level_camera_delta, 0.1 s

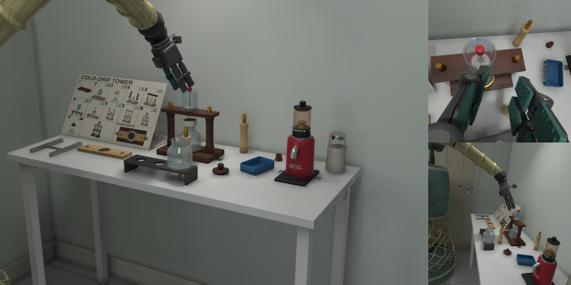R -108 354 1812, 39 87 29, 61 -1 -80, 37. Camera 631, 0 30 96, 100 0 0

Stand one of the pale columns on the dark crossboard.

R494527460500504500499
